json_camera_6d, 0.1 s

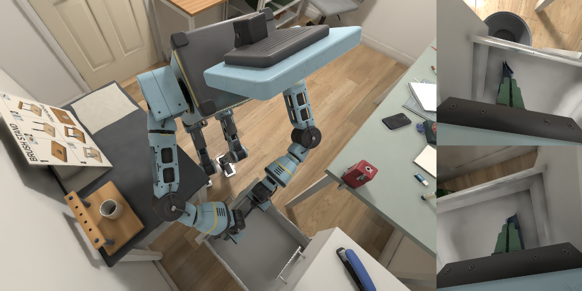R 50 450 984, -12 66 74, -69 -59 42, 2. L 201 320 1063, 3 55 83, 69 59 -42, 3. Base. Camera 1567, 3 -49 -87
{"right": {"position": [0.050, 0.450, 0.984], "rotation": [-0.718, 0.457, -0.526, -0.686, -0.592, 0.423], "gripper": 0.002}, "left": {"position": [0.201, 0.320, 1.063], "rotation": [0.724, -0.586, 0.363, 0.689, 0.593, -0.417], "gripper": 0.003}, "base": [0.000, 0.000, 0.000]}

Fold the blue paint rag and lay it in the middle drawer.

{"right": {"position": [0.075, 0.490, 1.001], "rotation": [-0.730, 0.446, -0.518, -0.681, -0.541, 0.494], "gripper": 0.002}, "left": {"position": [0.227, 0.360, 1.082], "rotation": [0.724, -0.586, 0.363, 0.684, 0.547, -0.482], "gripper": 0.005}, "base": [0.000, 0.000, 0.000]}
